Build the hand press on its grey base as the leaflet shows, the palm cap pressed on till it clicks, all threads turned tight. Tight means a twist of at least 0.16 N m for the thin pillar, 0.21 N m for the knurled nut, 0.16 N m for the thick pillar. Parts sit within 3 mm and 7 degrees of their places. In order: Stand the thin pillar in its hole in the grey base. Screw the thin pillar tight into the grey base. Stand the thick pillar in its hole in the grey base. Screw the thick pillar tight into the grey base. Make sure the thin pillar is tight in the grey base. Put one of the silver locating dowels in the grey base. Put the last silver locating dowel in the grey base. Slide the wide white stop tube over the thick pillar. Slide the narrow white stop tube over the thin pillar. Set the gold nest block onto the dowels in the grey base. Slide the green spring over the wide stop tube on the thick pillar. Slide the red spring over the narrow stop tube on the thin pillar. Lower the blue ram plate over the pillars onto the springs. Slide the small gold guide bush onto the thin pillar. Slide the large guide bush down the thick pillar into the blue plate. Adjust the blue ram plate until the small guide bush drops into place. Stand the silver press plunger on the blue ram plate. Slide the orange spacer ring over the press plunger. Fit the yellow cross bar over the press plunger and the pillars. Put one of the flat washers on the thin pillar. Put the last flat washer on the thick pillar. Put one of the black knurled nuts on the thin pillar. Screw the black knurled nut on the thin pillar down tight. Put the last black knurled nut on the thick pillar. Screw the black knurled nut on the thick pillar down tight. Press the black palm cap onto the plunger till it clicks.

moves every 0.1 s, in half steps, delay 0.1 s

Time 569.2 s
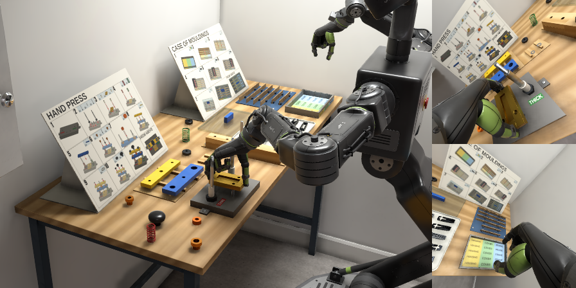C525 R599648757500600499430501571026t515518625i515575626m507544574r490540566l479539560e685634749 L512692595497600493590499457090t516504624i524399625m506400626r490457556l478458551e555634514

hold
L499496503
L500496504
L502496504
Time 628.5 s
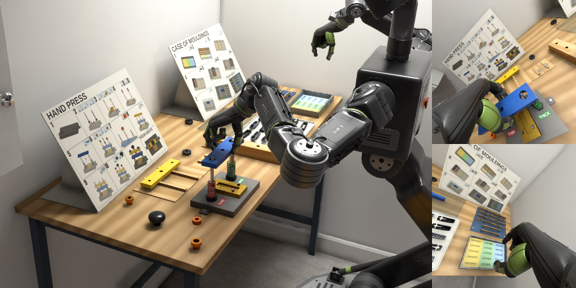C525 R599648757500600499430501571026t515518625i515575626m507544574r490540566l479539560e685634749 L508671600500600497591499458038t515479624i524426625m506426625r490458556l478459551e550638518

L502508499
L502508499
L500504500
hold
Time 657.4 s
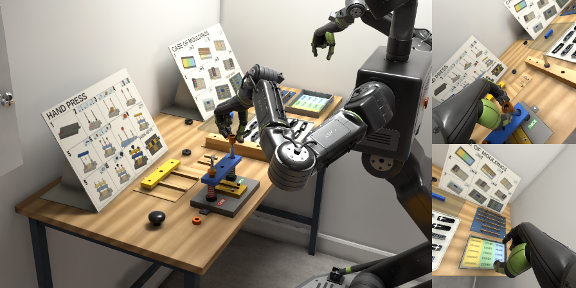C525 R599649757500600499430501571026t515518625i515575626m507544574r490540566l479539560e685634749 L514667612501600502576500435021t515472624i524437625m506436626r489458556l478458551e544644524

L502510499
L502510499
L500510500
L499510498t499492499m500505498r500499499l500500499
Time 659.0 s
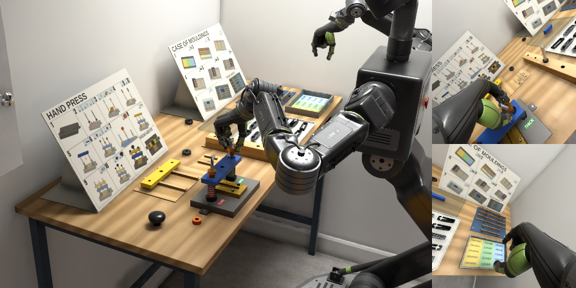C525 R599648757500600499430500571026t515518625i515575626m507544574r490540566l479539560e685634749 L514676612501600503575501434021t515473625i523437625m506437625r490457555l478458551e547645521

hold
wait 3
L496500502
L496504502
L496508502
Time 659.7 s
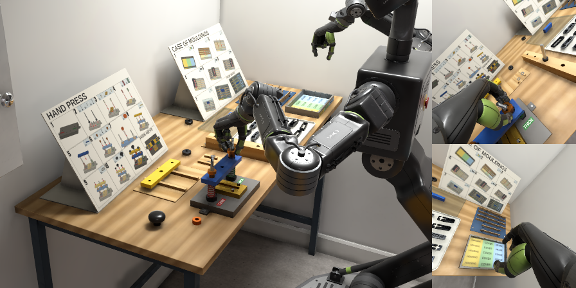C525 R599648757500600499430500571026t515518625i515575626m507544574r490540566l479539560e685634749 L514677613501600503575501434021t514473625i523438625m506437625r490457555l478458551e547645522

L496510500
L496512500
L496512502
L496512502
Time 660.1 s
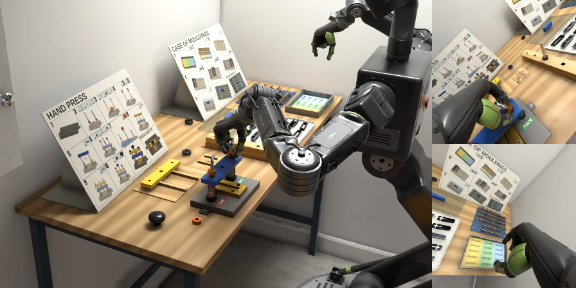C525 R599648757500600499430500571026t515518625i515575626m507544574r490540566l479539560e685634749 L514679613501600503575501434021t515474625i523438625m506438625r490457555l478458551e547645521

L498508501
L498496501i500502499m500502499
hold
hold
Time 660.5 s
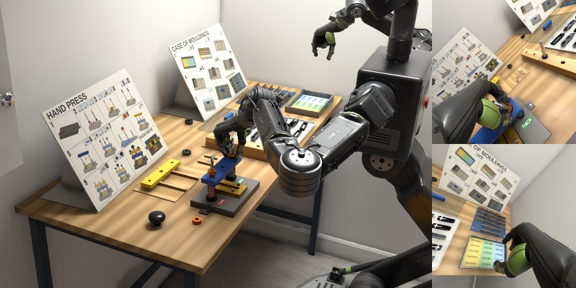C525 R599648757500600499430500571026t515518625i515575626m507544574r490540566l479539560e685634749 L514680613501600503575501434021t515474625i524438625m506437625r490457555l478458551e548645521

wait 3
Lt500494499i500501500m500502500
Lt500499500i500501500m500501500
Lt500502500i500498500m500498500
Lt500504500i500496500m500496500
L497498499t500507499i500491500m500491500r500501501l500501501
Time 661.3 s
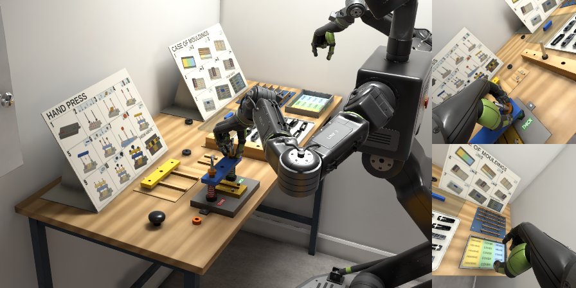C525 R599648757500600499430501571026t515518625i515575626m507544574r490540566l479539560e685634749 L514680613501600503575501434026t514477625i524436625m507436625r490457555l478458551e547645521

Lt501507499i500491500m500491500r500501502
Lt501503500m500493500r500501505l500501504
Lt501500500i500496500r500501504l502502505
L500496500t500498500r500501507l501501506
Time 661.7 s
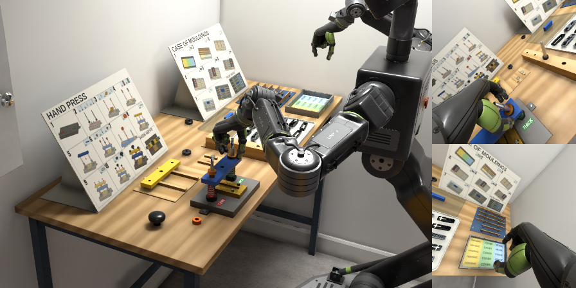C525 R599648757500600499430501571026t515518625i515575626m507544574r490540566l479539560e685634749 L514680613501600503576501434040t515482625i524427625m507426625r490458560l478460554e547645521

L500484500r500500504l501500503
L500466500r500499503l500500503
L502444499r500500502
L502430499
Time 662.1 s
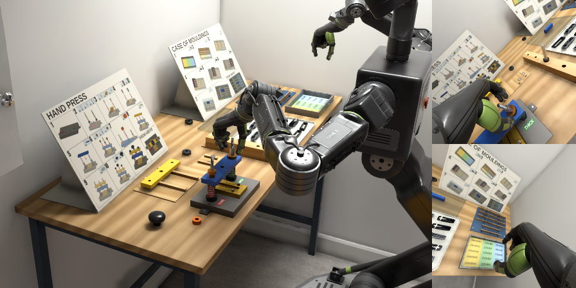C525 R599648757500600499430501571026t515518625i515575626m507544574r490540566l479539560e685634749 L514673613501600503576501435039t515481624i524426625m507426625r490458564l478461559e546644522

L502422499l501500501
L502434499r500501501
L500464500
L500490500
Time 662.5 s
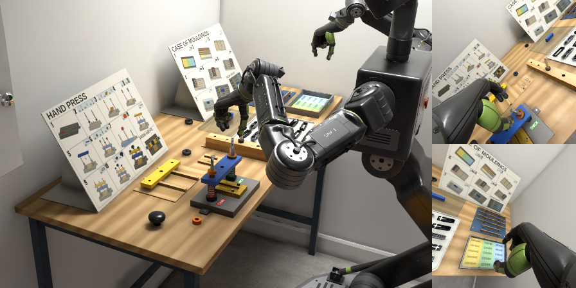C525 R599649757500600499430501571026t515518625i515575626m507544574r490540566l479539560e685634749 L514660613501600503576501435039t515481624i524426625m507426625r490460566l479461559e542643526

hold
hold
L492516479498486501500t500509500i500490500m500490500
L484534457496474502500
L477552442496464502500
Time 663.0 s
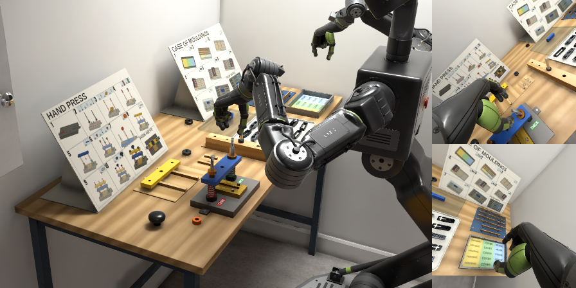C525 R599649758500600499430501571026t515518625i515575626m507544574r490540566l479539560e685634749 L513663610500600502580501440048t515484624i524421625m507421626r490460566l479461559e545642522

L476560441496462502500
L485558460498476501500
L495548485
L496530497
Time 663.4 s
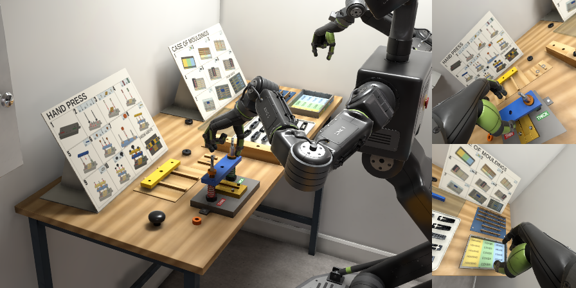C525 R599648757500600499430500571026t515518625i515575626m507544574r490540566l479539560e685634749 L509675600500600500590500457058t515489624i524417625m507416625r490460566l479461559e553639516

L497512499
L500502500
hold
L500500500
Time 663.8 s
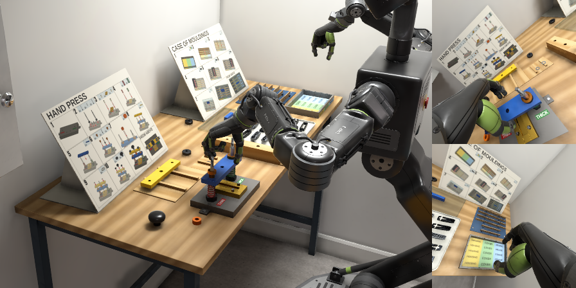C525 R599648757500600499430501571026t515518625i515575626m507544574r490540566l479539560e685634749 L509678600499600500590501457058t515490624i524417625m507416625r490460566l479461559e553639516

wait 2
L500512500499500498500
L501526502499502498500
L500530500
L500526500
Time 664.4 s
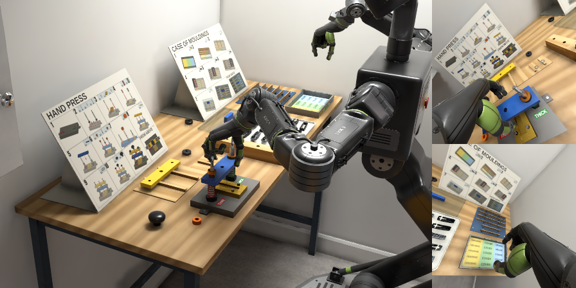C525 R599648757500600499430501571026t515518625i515575626m507544574r490540566l479539560e685634749 L509682600500600500590500456058t515490624i524417625m507416625r490460566l479461559e553639516

L499516498
L500506500
hold
hold
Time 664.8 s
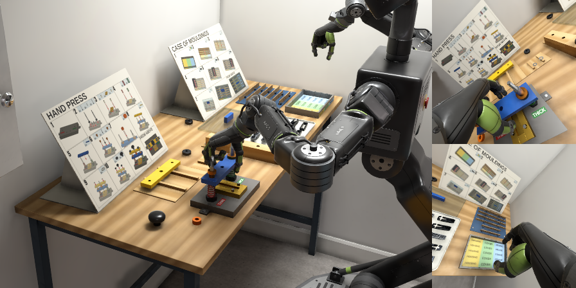C525 R599648757500600499430501571026t515518625i515575626m507544574r490540566l479539560e685634749 L509685600500600500590500456058t515490624i524417625m507416625r490460566l479461559e553640516

Lt500494500i500506500m500505500
hold
Lm500505500
Lt500496500i500505500m500505500
Lt500496500i500505501m500505500
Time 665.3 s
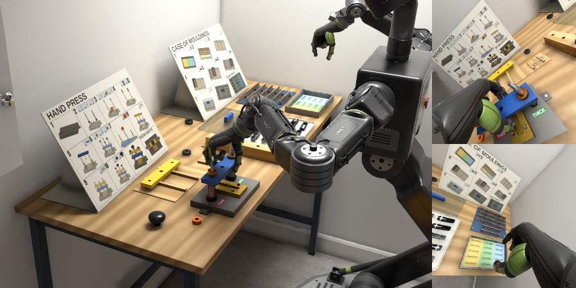C525 R599648757500600499430501571026t515518625i515575626m507544574r490540566l479539560e685634749 L509684600500600500590500456047t515484624i524422625m507421625r490460566l479461559e553640516

Li500504500m500505500
Lt500496500i500498500m500506500
Lt500496499i499503499m500503499
Lt501483496i499510498m499508497r500500498l500500498
Lt502472492i499516497m499513495r500500497
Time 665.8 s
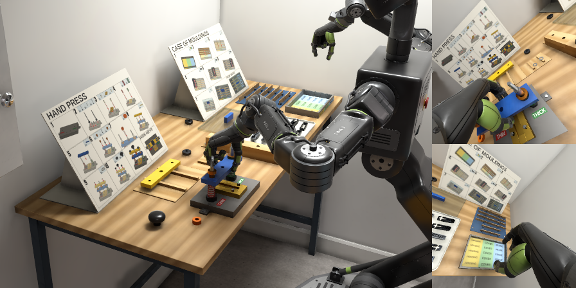C525 R599648757500600499430501571026t515518625i515575626m507544574r490540566l479539560e685634749 L509684600500600500590500456040t515480624i524425625m507425625r490460566l479461559e553640516

Lt503470491i499516497m499516495l501500497
Lt503470491i498516497r500500497
Lr500500497l501499497
hold
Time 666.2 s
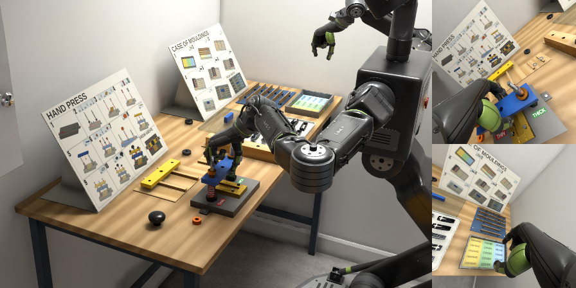C525 R599648757500600499430501571026t515518625i515575626m507544574r490540566l479539560e685634749 L509685600500600500590500456038t515479624i523426625m506426625r490460562l479461556e553640516

Li499516496m500516495r500500497l500500498
L499496498l500500498
L499492498497498499500r500499497l500500498
L500490500
L499488503500498500500r500499498l500499498
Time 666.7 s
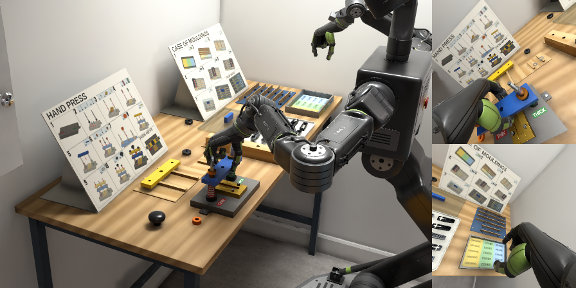C525 R599648757500600499430501571026t515518625i515575626m507544574r490540566l479539560e685634749 L509684600501600499590499457038t515480624i524427625m507426625r490459558l479460553e553640516

L498490501
L496496502
Lr500499499l500499499
L499496503
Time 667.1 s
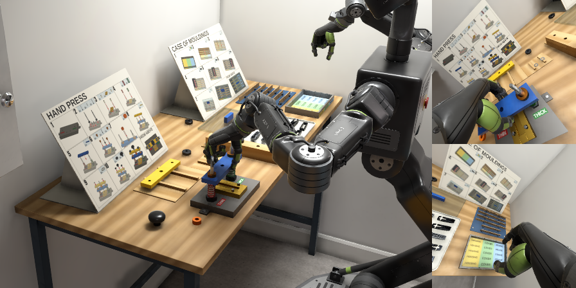C525 R599648757500600499430501571026t515518625i515575626m507544574r490540566l479539560e685634749 L509683600501600499591499457038t515480624i524427625m507426625r490459557l478459551e552641517

hold
L500496500r499499499
L502496499
L504496498
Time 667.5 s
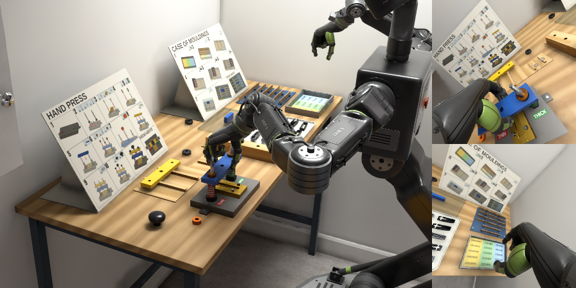C525 R599648757500600499430501571026t515518625i515575626m507544574r490540566l479539560e685634749 L509683601501600499591499457038t515480624i524427625m507426625r490458556l478458551e552641517

L505496497
L504498498
hold
L499496498
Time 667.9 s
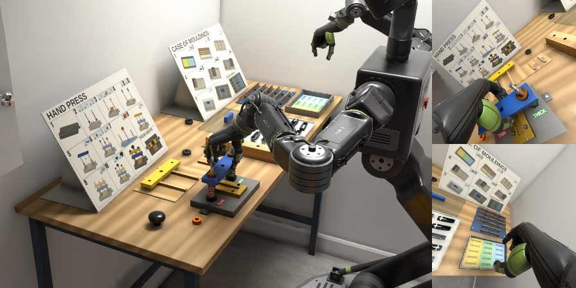C525 R599648757500600499430501571026t515518625i515575626m507544574r490540566l479539560e685634749 L509683600501600499590499457038t515480624i524427625m507426626r490457556l478458551e553640516

hold
L497498499
L498500501
L500502500
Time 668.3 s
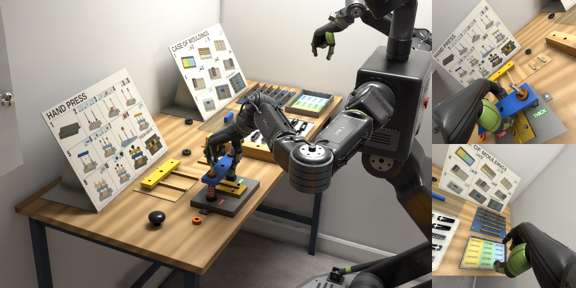C525 R599648757500600499430501571026t515518625i515575626m507544574r490540566l479539560e685634749 L509683600501600499590499457038t515480624i524427625m507426626r490457556l478458551e553640516

L500502500
L500502500
L500502500
hold
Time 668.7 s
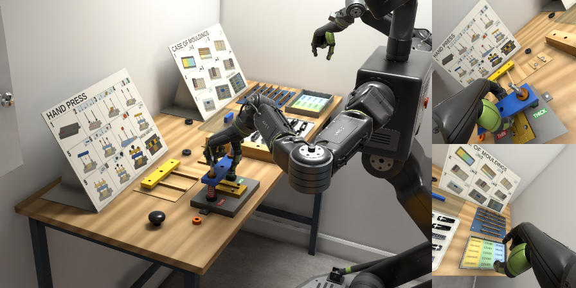C525 R599648757500600499430501571026t515518625i515575626m507544574r490540566l479539560e685634749 L509684600501600499591499457038t515480624i524427625m507426625r490457556l478458551e553641516

hold
Lt502476494i498512498m499512496
Lt501492499i499504500m500504499
Lt500501500i500499500m500499500
Lt500503500i500497500m500497500
Lt500505500i500495500m500495500
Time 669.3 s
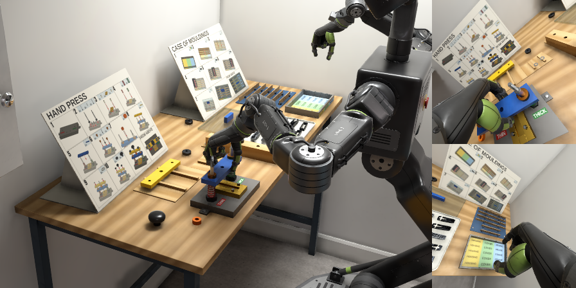C525 R599648757500600499430501571026t515518625i515575626m507544574r490540566l479539560e685634749 L509684600501600499590499457042t515482624i524425625m507424626r490457556l478458551e553641516

Lt500509500i500491500m500491500r500500503l500502504
Lt500507500i500494500m500494500r500501503l500501503
Lt500503500i500497500m499497500r500502507l501502506
L500498500r500501504
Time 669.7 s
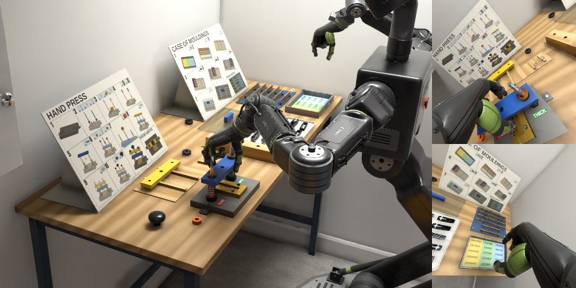C525 R599648757500600499430501571026t515518625i515575626m507544574r490540566l479539560e685634749 L509684600501600499590499457057t515489624i524418625m507417626r490459559l478460554e553641516

L500488500t500499500m500501500l500500503
L502474499r500500502l500500502
L503448501
L501424502500502500500r500500502l501501502
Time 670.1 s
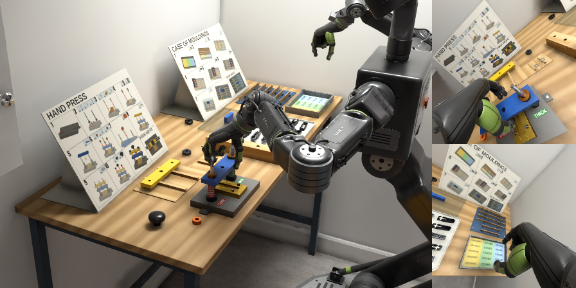C525 R599648757500600499430501571026t515518625i515575626m507544574r490540566l479539560e685634749 L509679600500600499591499458056t515489624i524418626m507418626r490459563l478461558e552640517

L500406500502506499500r500500502l501500501
L500402496502514499500l501500501
L499430494500540500500
L497468493500568500500r500501501
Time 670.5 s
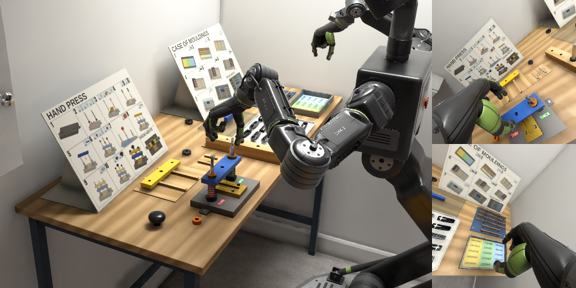C525 R599649757500600499430501571026t515518625i515575626m507544574r490540566l479539560e685634749 L509661600500600499583499445056t515489624i524418626m507418626r490459565l479461559e551638518

L496486491502580499500
L495488489503578501500
L494492492503562501500
L496494495501544502500
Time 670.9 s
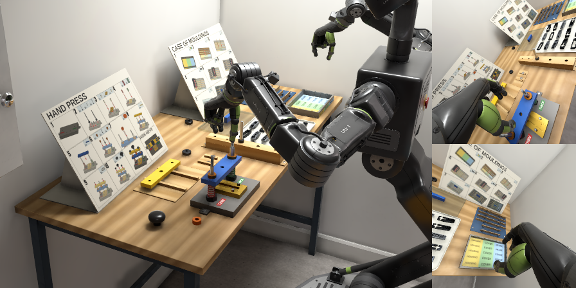C525 R599648757500600499430500571026t515518625i515575626m507544574r490540566l479539560e685634749 L508658598500600500544500410056t515489624i524418626m507418626r490460566l479461559e553636515

L499496498500526500500
hold
L499500498500502500500
hold
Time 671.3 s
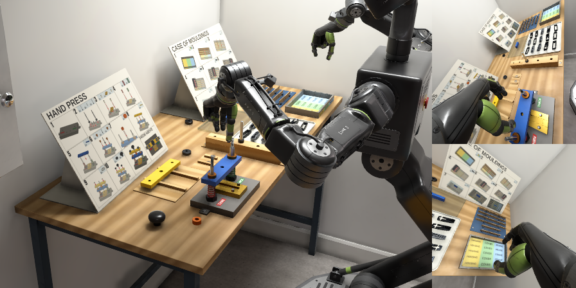C525 R599648757500600499430501571026t515518625i515575626m507544574r490540566l479539560e685634749 L508658598500600500533500405056t515489624i524418626m507418626r490460566l479461559e552637516

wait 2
Li500499500
Lt500505501i499493501m499496500r500501505l500501501
L500498500t500514501i498488501m499488501r499499525l501503514
Lt500520499i498481499m498481500r497473550l499491538
Lt500518498i498483498m498480500r498439549l493458547
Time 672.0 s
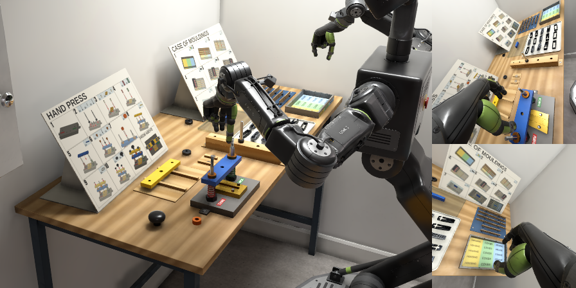C525 R599648757500600499430501571026t515518625i515575626m507544574r490540566l479539560e685634749 L508658598500600500533500406073t515498626i523408627m506410626r489462582l480464568e552637516

Lm498487499r499440529l491437529
Lr500458506l494448507
Lr500483498l499474495
Ll501490495
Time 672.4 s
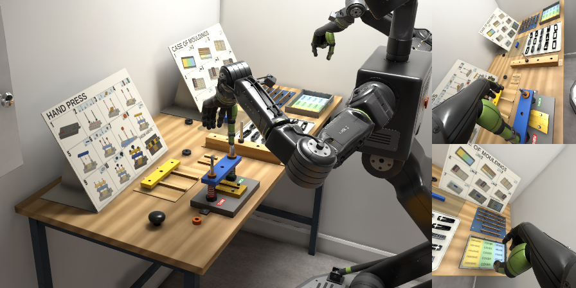C525 R599648757500600499430501571026t515518625i515575626m507544574r490540566l479539560e685634749 L508658598500600500533500406096t515512623i521396625m504394626r488398623l471403606e552637516

L503498516500504500500t500484502i500512501m500512500r500510499l501510504
L509496542500510500500l500507503e465522528
L514496566499516498500t500486501i500512500m500511500r500512500l500506503
L518492584499518498500t500491499i500509499m500511499r500512500l500511502
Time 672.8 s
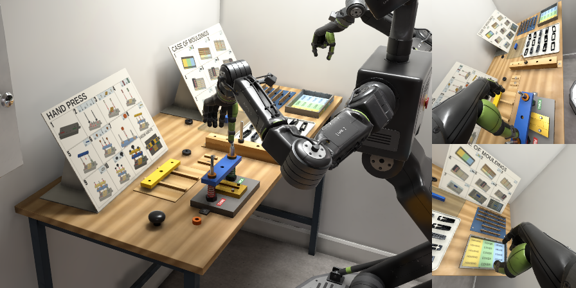C525 R599648757500600499430500571026t515518625i515575626m507544574r490540566l479539560e685634749 L509657603500600500528500404077t515498625i521407626m504405626r488405621l472407608e545641522

L521492594500520500500t500491499i500510499m500511499r500512500l500516501
L523492598500522500500t500489500i500511500m500512500r500512500
L524492600500522500500t500488500i500512500m500512500r500512500l500510500
L524492601500522500500t500490500i500512500m500512500r500512500l500505500
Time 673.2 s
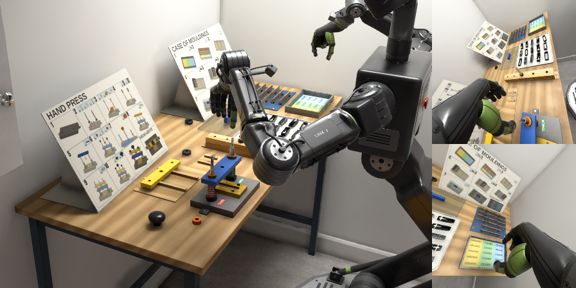C525 R599649757500600499430501571026t515518625i515575626m507544574r490540566l479539560e685634749 L514656624501600500513500401053t515487625i521420625m504418625r488419622l472423609e531647541

L524492601500522500500t500491500i500512500m500512500r500512500l500506500
L524492600500522500500t500491500i500505500m500510500r500505500l500505500
L524492600501524502500t500497500i500505500m500505500r500504500
L525494599501524502500t500496500i500502500m500503500
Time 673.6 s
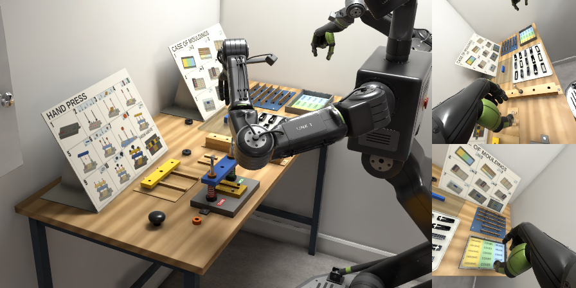C525 R599649758500600499430501572026t515518625i515575626m507544574r490540566l479539560e685634749 L519655646501600499497499400028t515475625i521431625m504432625r488431622l472430609e522647563

L522514587503520501500t501494498i500505499
L515546564502514499500t500499500i500501500m501500500
L509566538500508500500t499500500m500501500
L505564520503504501500t499502501
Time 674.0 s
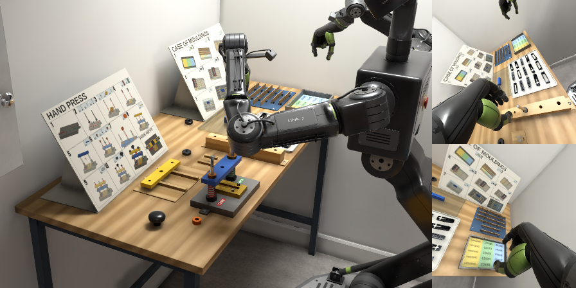C525 R599649758500600499430501572026t515518625i515575626m507544574r490540566l479539560e685634749 L523661663501600499483499401022t515472624i521435625m504433625r488433622l472431609e521651576

L504554509503502501500i500499500
L503540501
L501524497m500499500
L501512497500500500500
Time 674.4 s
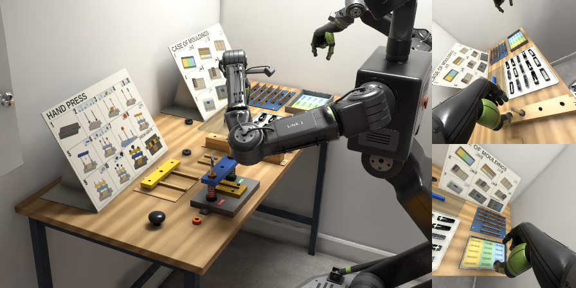C525 R599649758500600499430501571026t515518625i515575626m507544574r490540566l479539560e685634749 L523671665500600500482500402024t515473625i521434625m504434625r488433622l472431609e523656575

hold
hold
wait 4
L502498495
hold
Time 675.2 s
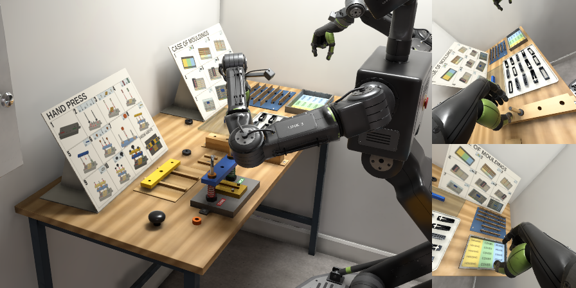C525 R599649758500600499430501571026t515518625i515575626m507544574r490540566l479539560e685634749 L523673665500600500482500402024t515473625i521434625m504433625r488433622l472431609e523657575

hold
hold
L500506496
L501514493
L501522493
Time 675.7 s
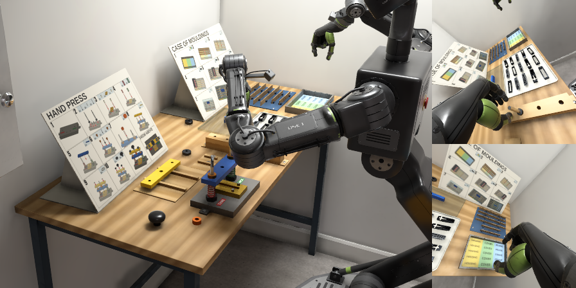C525 R599649758500600499430501571026t515518625i515575626m507544574r490540566l479539560e685634749 L524674664500600500482500402024t515473625i521434625m504433625r488433622l472431609e523658574

L502526495
L503524496
L501518497
L501510497
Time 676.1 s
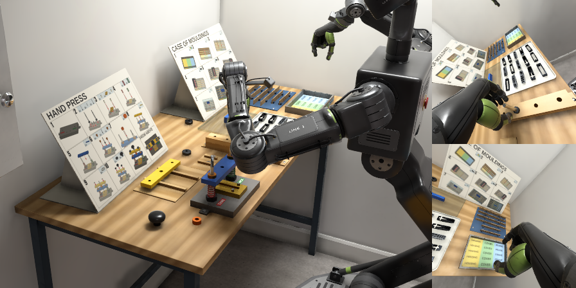C525 R599649758500600499430501571026t515518625i515575626m507544574r490540566l479539560e685634749 L524679664500600500482500402024t515473625i521434625m504433625r488433622l472431609e524660572

Le500496496
hold
hold
Lt500494500i500504500m500505500r500505500l500506500
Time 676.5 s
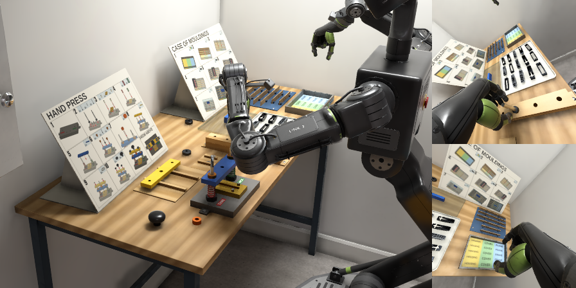C525 R599649758500600499430501571026t515518625i515575626m507544574r490540566l479539560e685634749 L524680664500600500482500402024t515473625i521434625m504433625r488433622l472431609e524660572

hold
Li500504500m500505500r500505500l501506500
Lt500495500i500505500m500505500r500505500l501506500
Lt500495500m500505500r500505500l500506500
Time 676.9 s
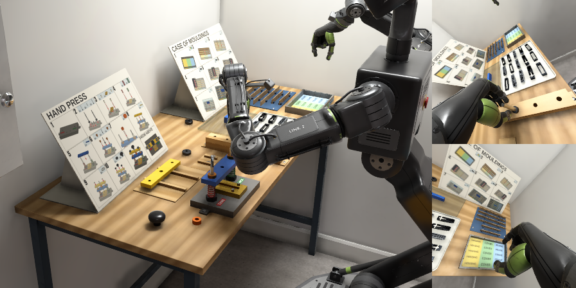C525 R599649758500600499430501571026t515518625i515575626m507544574r490540566l479539560e685634749 L524680664500600500482500402013t515467625i521438625m504439625r488439622l473438609e524660572

Lt500495500i500505500m500505500r500505500l500505500
Lt500495500i500505500m500505500r500505500l500506500
Lt500495500i500505500m500505500r500505500l500505500
Lt500499500i500502500m500501500r500506500
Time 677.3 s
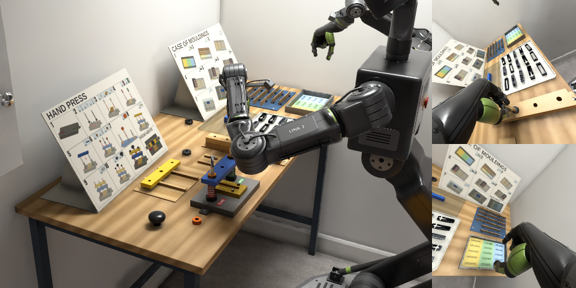C525 R599649758500600499430501571026t515518625i515575626m507544574r490540566l479539560e685634749 L524680664500600500482500402003t515462625i521443626m504444626r488445622l472446610e524660572

Lt501495498i500502499m500501499
Lt501490496i500504498m500502498
Lt501489496
Lt500493498r500501500l500501500
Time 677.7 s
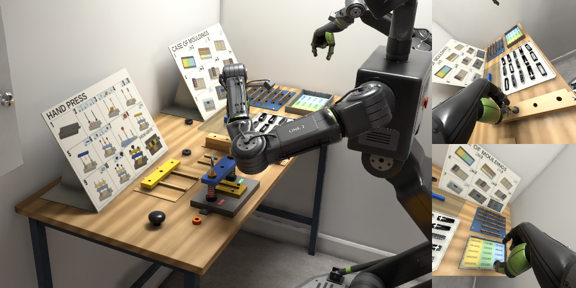C525 R599649758500600499430501571026t515518625i515575626m507544574r490540566l479539560e685634749 L524680664500600500482500402001t515460624i522443625m504445625r488449622l472447609e524660572

Li499505498m501503499
hold
hold
L501486497
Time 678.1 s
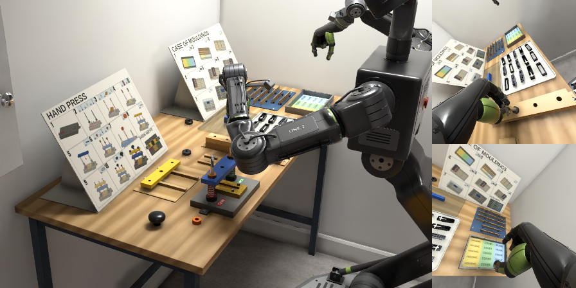C525 R599649758500600499430501571026t515518625i515575626m507544574r490540566l479539560e685634749 L524680664500600500482500402001t515460624i521444625m504445625r488450622l472448609e524660572

L501474497
L502464499
L502458499
L501446497t501492498
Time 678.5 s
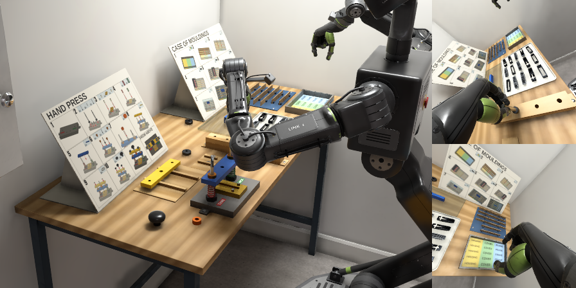C525 R599649758500600499430501571026t515518625i515575626m507544574r490540566l479539560e685634749 L524673664500600500482500402001t515460624i521444625m504445625r488450622l472448609e523657573

L501432497t501491497
L501408497i499506498m500504498
L502388495
L499380480t501491497
